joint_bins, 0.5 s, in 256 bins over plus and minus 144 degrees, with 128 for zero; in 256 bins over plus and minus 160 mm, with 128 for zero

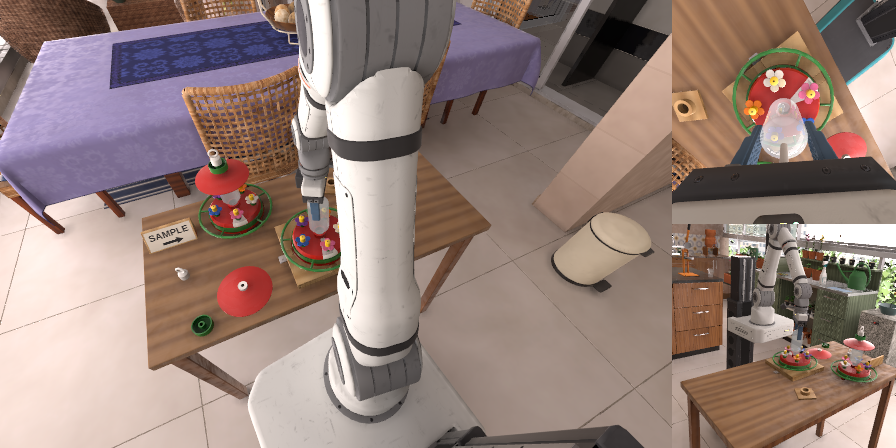R joints 15 13 128 0 39 112, 438 -103 179, 0 0 -100, -80 60 0, 55. Torso joints 476. Base. Head -31 52. Camera -12 112 740, 53 -32 -79, -51 -86 0

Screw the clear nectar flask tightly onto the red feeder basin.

128 128 128 129 128 172 121 128 128 128 128 128 128
